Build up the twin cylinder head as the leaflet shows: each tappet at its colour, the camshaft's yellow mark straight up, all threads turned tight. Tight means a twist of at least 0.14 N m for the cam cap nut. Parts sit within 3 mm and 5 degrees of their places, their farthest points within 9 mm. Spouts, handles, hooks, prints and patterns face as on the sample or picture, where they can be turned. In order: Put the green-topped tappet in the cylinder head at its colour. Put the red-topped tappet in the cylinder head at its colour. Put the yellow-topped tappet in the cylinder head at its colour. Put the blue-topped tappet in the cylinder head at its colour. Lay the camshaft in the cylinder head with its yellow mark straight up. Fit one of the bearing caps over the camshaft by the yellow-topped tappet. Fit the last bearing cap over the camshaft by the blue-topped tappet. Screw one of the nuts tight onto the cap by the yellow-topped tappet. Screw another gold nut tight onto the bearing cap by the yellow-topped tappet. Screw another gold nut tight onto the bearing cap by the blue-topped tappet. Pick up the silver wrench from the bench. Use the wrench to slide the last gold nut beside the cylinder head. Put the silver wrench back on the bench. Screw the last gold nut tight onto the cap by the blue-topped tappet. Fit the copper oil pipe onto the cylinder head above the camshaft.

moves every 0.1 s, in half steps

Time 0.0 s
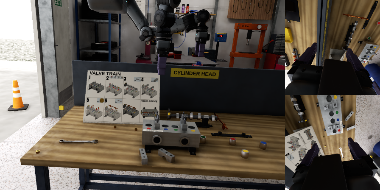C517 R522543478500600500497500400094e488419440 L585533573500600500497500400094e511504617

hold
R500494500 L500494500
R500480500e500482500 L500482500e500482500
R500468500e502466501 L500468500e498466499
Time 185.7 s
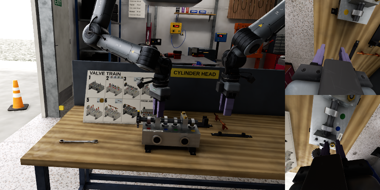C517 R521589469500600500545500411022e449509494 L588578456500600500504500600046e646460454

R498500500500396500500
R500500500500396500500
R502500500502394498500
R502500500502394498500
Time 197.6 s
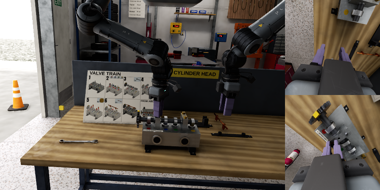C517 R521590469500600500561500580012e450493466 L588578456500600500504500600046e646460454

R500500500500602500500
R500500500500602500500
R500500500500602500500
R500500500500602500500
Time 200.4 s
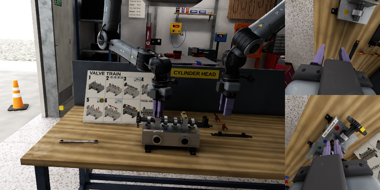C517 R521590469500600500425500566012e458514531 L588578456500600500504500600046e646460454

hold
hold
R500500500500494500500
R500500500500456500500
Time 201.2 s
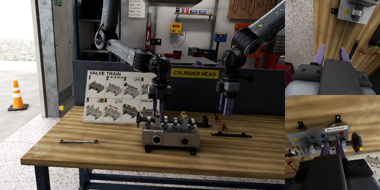C517 R521590469500600500400500499022e456514526 L588578456500600500504500600046e646460454

R500500498500398500500
R502500502502398500500
R500500502502400500500
R500500500500400500500e490494446
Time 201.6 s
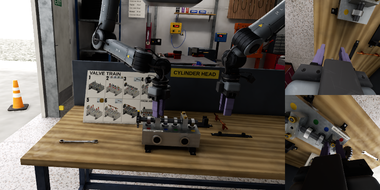C517 R521590469500600500437500422022e454514518 L588578456500600500504500600046e646460454

R500500498500398500500
R500500498500398500500
R502500500502400500500
R498500502502400500500
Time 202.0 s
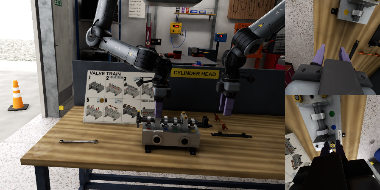C517 R521590469500600500511500401022e451512503 L588578456500600500504500600046e646460454

R500500500500400500500
R500500500500398500500
R500500500500398500500
R500500500500400500500
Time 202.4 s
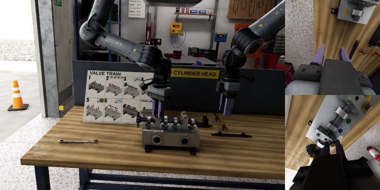C517 R520590469500600500578500437022e448507489 L588578456500600500504500600046e646460454

R500500500502400500500
R502500500502398500500
R502500500500398498500
R500500500500398498500
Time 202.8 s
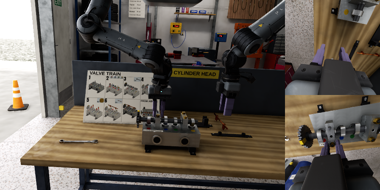C517 R521590469500600500599500511022e448501478 L588578456500600500504500600046e646460454

R500500500500398500500
R502498500500398500500
R502498500500400500500
R500500500500400500500
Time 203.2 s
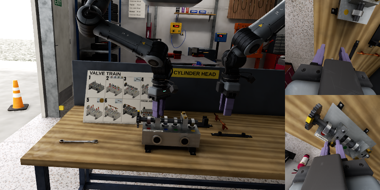C517 R521590469500600500570500571022e450495468 L588578456500600500504500600046e646460454

R500500500500398500500
R500500500500398500500
R500500500502398500500
R500500500502398500500
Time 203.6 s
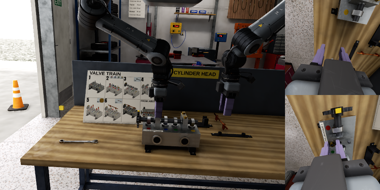C517 R521590469500600500490500599022e454487459 L588578456500600500504500600046e646460454

R500500498500398500500
R500498500500398498500
R500498502500406500500
R498500500500442500500
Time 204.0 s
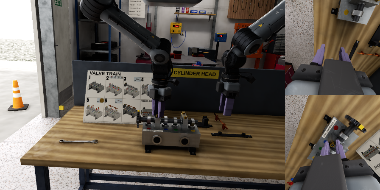C517 R520590469500600500430500572022e459480451 L587578456500600500504500600046e646460454

hold
R498500500502498500500
R502500500500500500478
hold
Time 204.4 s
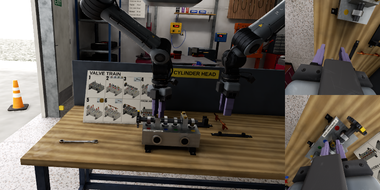C517 R521590469500600500424500565022e460479450 L588578456500600500504500600046e646460454

hold
hold
R500500500
hold
R500500500500508500500
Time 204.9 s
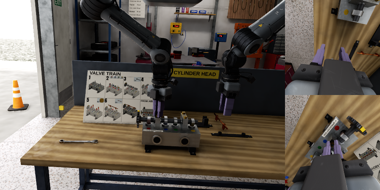C517 R521590469500600500424500565012e460479450 L588578456500600500504500600046e646460454

R500500500500544500500
R500500500500582500500
R500500500500600500500
R500500500500602500500
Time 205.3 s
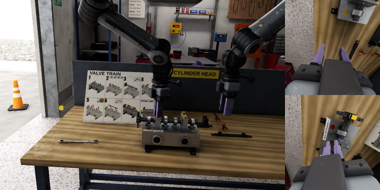C517 R521590469500600500468500595012e456484455 L588578456500600500504500600046e646460454

R500500500500602500500e474538541
R500500500500602500500
R500500500500602500500
R500500500502602500500
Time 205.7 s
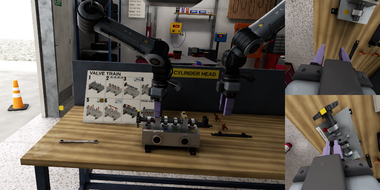C517 R521590469500600500544500590012e451492464 L588578456500600500504500600046e646460454

R500500500502602500500
R500500502500604500500
R500500502500604500500
R500500502500602500500
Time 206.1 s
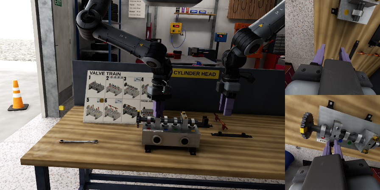C517 R521590469500600500595500531012e448498473 L588578456500600500504500600046e646460454

R500500502500602500500
R500500502500602500500
R500500502500602500500
R502500502500602500500
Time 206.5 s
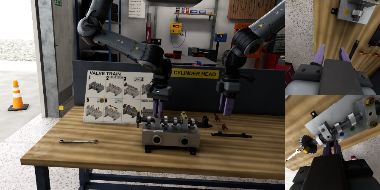C517 R520590469500600500593500464012e447504484 L588578456500600500504500600046e646460454

R502500502500602500500
R502500502502602500500
R502500500502602500500
R502500500500602500500
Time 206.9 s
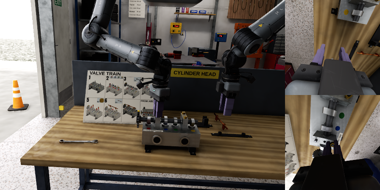C517 R520590469500600500540500408012e449510496 L588578456500600500504500600046e646460454

R502500500500602500500
R502500500500602500500
R502500500500602500500
R502500500500602500500
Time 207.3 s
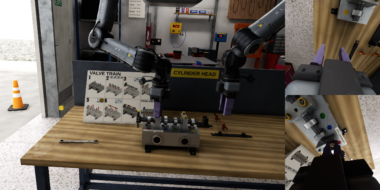C517 R520590469500600500454500411012e453513511 L588578456500600500504500600046e646460454

R502500500500604500500
R500500500500596500500
R500500500500560500500
hold
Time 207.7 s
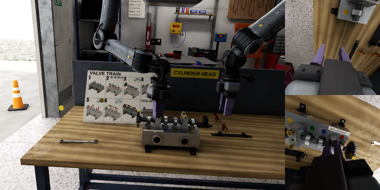C517 R520590469500600500411500454014e455514521 L588578456500600500504500600046e646460454

hold
hold
R500500498500502498518 L500484496
R500498498 L500464490
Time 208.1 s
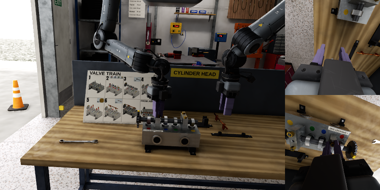C517 R520590469500600500409500458013e455514521 L588577456499600500504500600046e647459454

R498490496 L499438480
R492478492498502500500 L499418474
R473452481494506500500 L497404470e512440492
R457434476492512500500 L497400470e510436492
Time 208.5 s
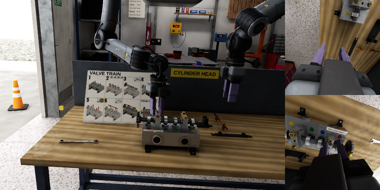C517 R518585467500600498408500460031e455514525 L587559450499600500504500600046e650449453

R447430472490516500500 L499400470
R438426464488516500500 L501404472
R430424459486518501500 L499422478
R432432461486518501500 L499444484
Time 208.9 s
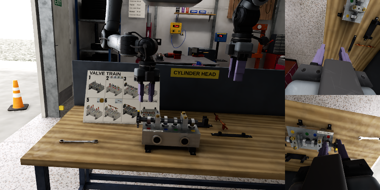C517 R506571461500600491405497470031e460513538 L587541445499600500504500600046e653437454

R457460478492510500500e509496528 L500472492
R486486493e487496513
Re472496503 L500500502
R500500498e470494501
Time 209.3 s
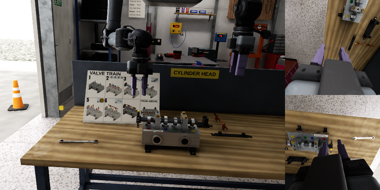C517 R499563457500599486403496476031e459512542 L587535443499600500504500600046e653435454

Re472496501
hold
R498498500498502500540e478496499
R473476485494508498540e486494511 L500498498
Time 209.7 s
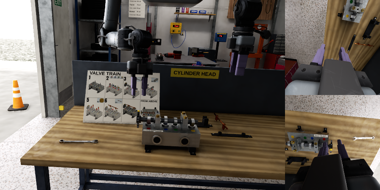C517 R499563456500599486403496477031e455511542 L587535443500600500504500600046e653435454

R443446466488514498540e513494523
R428432457486518497540e541498526
R424432455486520497540e555502520
R424434457484520497540
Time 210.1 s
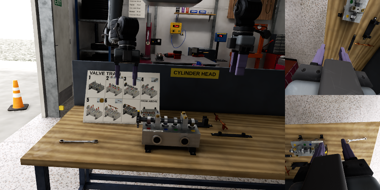C517 R486552449500597477401497488054e463511547 L587535443499600500504500600046e653435454

R426436457484520497533
R437448465488516496500
R455462474492512496500
R475478485
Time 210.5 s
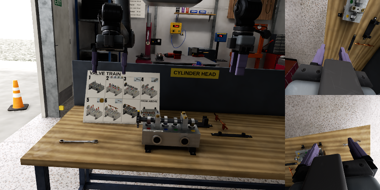C517 R471538440500594467400501502094e479512545 L587535443500600500504500600046e653435454

R490490492498502502500
R496498498498502502500
hold
hold
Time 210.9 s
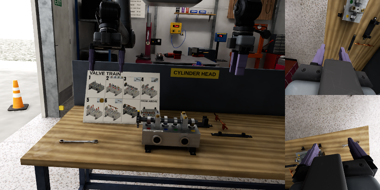C517 R469537440499594466400500503094e478512544 L587535443499600500504500600046e653435454

hold
hold
B497500500
B490500500
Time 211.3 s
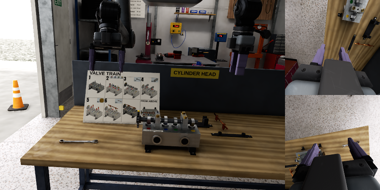C517 R469537440499594466400500503094e478512545 L587535444500600500504500600046e653435454

L500500502 B481500500
B473500500
B465500500
B458500500
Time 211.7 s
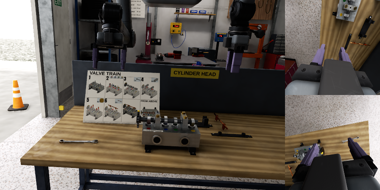C517 R470537453499594466400500503094e478512556 L588535457500600500504500600046e654435465

B452500501
B446500501
B441500500
B437500500
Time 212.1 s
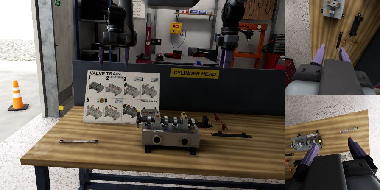C517 R471537478499594466400500503094e479512579 L589535482500600500504500600046e655435489

B434500500
B433500500
B432500500
B432500501
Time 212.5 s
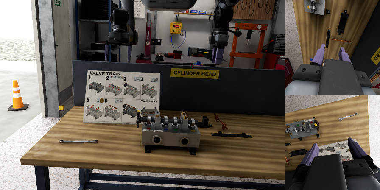C517 R472537505499594466400500503094e480512609 L590535508500600500504500600046e656435519

B432500501
B434500500
B438500500
B442500500
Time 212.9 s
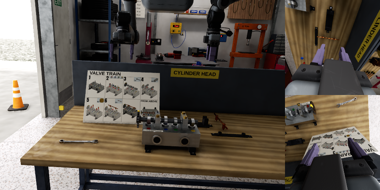C517 R474537537499594466400500503094e482512638 L591535541500600500504500600046e657435549

B446500500
B452500500
B459500501
B466500501
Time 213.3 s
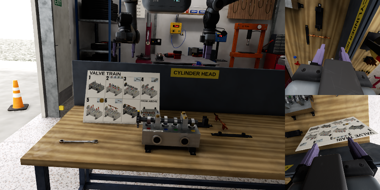C517 R475537558499594466400500503094e482512660 L592535562500600500504500600046e658435571

B473500500
B481500500
B489500500
hold
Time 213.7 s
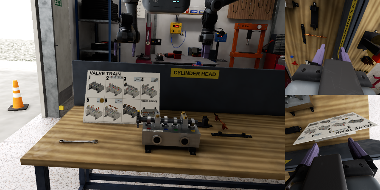C517 R475537565499594466400500503094e483512669 L592535569500600500504500600046e658435580

hold
hold
hold
hold
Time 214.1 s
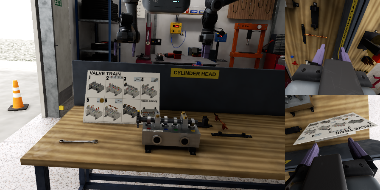C517 R475537565499594466400500503094e483512669 L592535569500600500504500600046e658435580

hold
Re472500505
Re452500506
Re450500504
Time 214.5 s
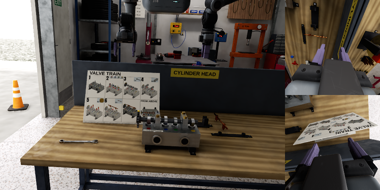C517 R475537565499594466400500503094e477512670 L592535569499600500504500600046e658435580

Re452500500
Re450498496
Re452498492
Re452498488
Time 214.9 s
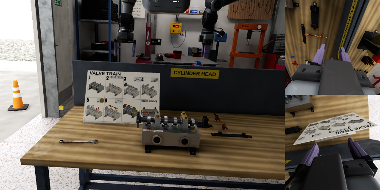C517 R475537565499594466400500503094e467512669 L592535569499600500504500600046e658435580

Re453498486
R488500500e480498493
R472500501
R448500500
